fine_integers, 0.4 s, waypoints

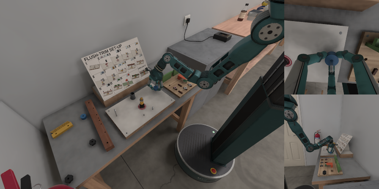R 519 -16 45, 0 2 -100, -82 -57 -1, 30, tips 0 -23 151, 19 11 152, -21 12 152. Base. Camera 340 663 709, 27 -63 -72, -94 -35 -5
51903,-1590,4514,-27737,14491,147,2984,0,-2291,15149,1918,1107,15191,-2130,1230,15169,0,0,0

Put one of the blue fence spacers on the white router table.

51909,-1596,2700,-27730,14481,100,1640,0,-2147,15104,1722,959,15094,-1933,1082,15071,-15,1,-2
